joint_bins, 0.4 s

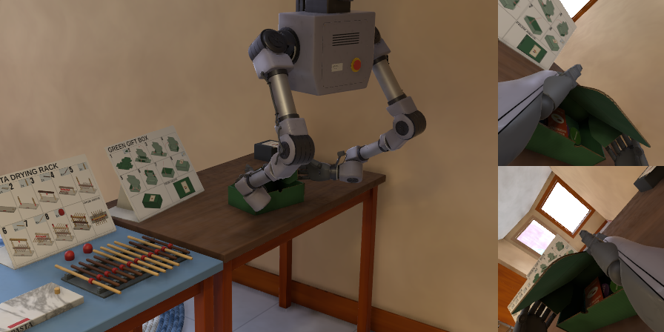R joints -38 9 99 128 -46 -41, 226 -77 943, 22 97 -2, 97 -22 -2, 29, tips 56 104 75, 30 143 97, 5 153 102, -20 146 96, -44 123 85. L joints -39 7 99 127 -45 -41, 224 69 943, 24 -97 -3, -97 -24 2, 25, tips 55 -104 74, 29 -134 107, 5 -154 102, -20 -146 96, -44 -122 86. Torso joints 624. Base. Camera -1650 1648 1707, 75 -60 -28, -62 -78 0

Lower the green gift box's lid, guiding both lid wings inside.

128 128 128 129 128 128 76 128 128 128 128 128 128 128 128 128 128 127 128 128 128 128 128 128 128 128 128 128 43 128 128 128 127 138 135 128 128 128 129 127 127 127 128 127 128 128 128 128
